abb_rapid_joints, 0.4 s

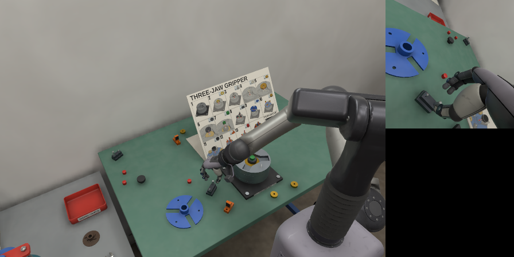R joints 129 28 42 118 -112 -29 70, 475 -1 925, 0 0 -100, 84 54 -1, 28, tips 13 17 104, 20 58 105, 5 58 105, -8 34 55. Torso joints 753. Base. Camera -87 348 1721, 68 -35 -64, -49 -87 -5
MoveAbsJ [128.7,28.1,41.8,117.8,-112.0,-29.4,69.9], vmax, fine, tool0;
g_MoveTo 28.3;
Set_thumb [12.7,17.1,104.3];
Set_index [20.0,57.9,105.3];
Set_middle [5.5,58.1,105.1];
Set_ring [-8.3,33.8,55.4];
Set_torso [752.9];
Set_base [0.0,0.0,0.0];

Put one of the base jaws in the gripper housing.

MoveAbsJ [127.7,28.0,41.9,117.7,-113.9,-29.5,71.3], vmax, fine, tool0;
g_MoveTo 27.0;
Set_thumb [12.7,20.1,104.3];
Set_index [20.0,59.2,105.1];
Set_middle [5.5,59.0,105.0];
Set_ring [-8.3,34.0,55.8];
Set_base [-0.1,0.0,0.0];
